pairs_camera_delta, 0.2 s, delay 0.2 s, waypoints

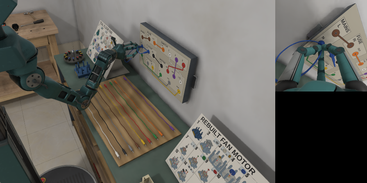R -7 -267 1313, 87 -30 38, 46 25 -85, 0, tips 0 -7 151, 7 4 151, -9 5 152. Base. Camera 1766, 2 -77 -63

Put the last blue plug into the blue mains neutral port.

position x=-1 y=+1 z=+0 rotation rx=-0.3 ry=-0.3 rz=+0.3 grip=+18 thumb thumb_x=+0 thumb_y=-11 thumb_z=+2 index index_x=+8 index_y=+5 index_z=+1 middle middle_x=-7 middle_y=+3 middle_z=+1 | base forward=+0 left=+0 turn_left=+0.0
